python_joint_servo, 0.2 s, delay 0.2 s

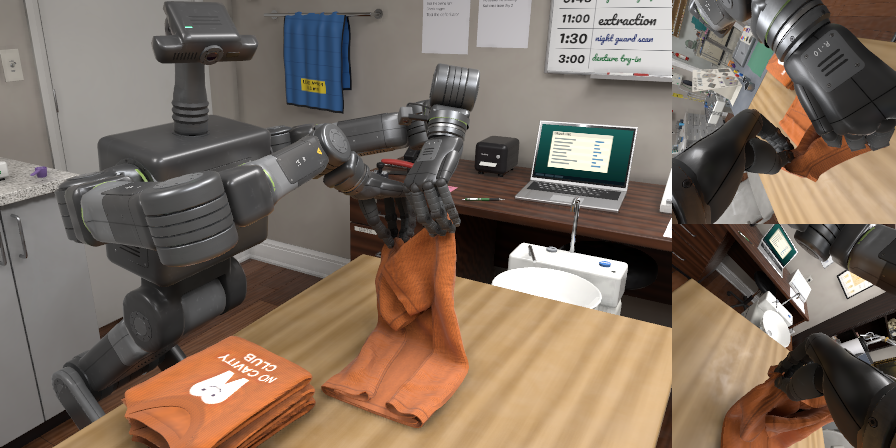R joints 108 17 -86 116 70 -55 27, 389 124 153, 28 9 -96, 20 97 15, 0, tips 14 38 124, 21 53 126, 3 52 127, -13 47 122, -28 48 109. L joints 107 35 -74 92 110 -81 -46, 494 80 209, 27 9 -96, 20 97 15, 0, tips 16 -41 124, 22 -52 126, 5 -50 125, -13 -47 122, -28 -49 110. Torso joints 222. Base. Camera 882 -752 543, -54 77 -34, 82 57 -2
right.servo_j([1.879, 0.299, -1.497, 2.017, 1.229, -0.964, 0.467])
right.gripper.move(0.000)
right.move_thumb(0.014, 0.038, 0.124)
right.move_index(0.021, 0.053, 0.126)
right.move_middle(0.003, 0.052, 0.127)
right.move_ring(-0.013, 0.047, 0.122)
right.move_little(-0.028, 0.048, 0.109)
left.servo_j([1.864, 0.603, -1.300, 1.601, 1.914, -1.418, -0.807])
left.gripper.move(0.000)
left.move_thumb(0.016, -0.041, 0.124)
left.move_index(0.022, -0.052, 0.126)
left.move_middle(0.005, -0.050, 0.125)
left.move_ring(-0.013, -0.047, 0.122)
left.move_little(-0.028, -0.049, 0.110)
torso.move(0.222)
base.move(0.000, 0.000, 0.000)

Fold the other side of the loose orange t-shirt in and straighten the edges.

right.servo_j([1.880, 0.305, -1.495, 2.024, 1.231, -0.965, 0.468])
right.move_thumb(0.020, 0.074, 0.105)
right.move_index(0.019, 0.030, 0.116)
right.move_middle(0.005, 0.039, 0.120)
left.servo_j([1.863, 0.597, -1.302, 1.599, 1.911, -1.415, -0.804])
left.move_thumb(0.020, -0.077, 0.105)
left.move_index(0.019, -0.029, 0.115)
left.move_middle(0.005, -0.040, 0.120)
left.move_little(-0.028, -0.050, 0.109)
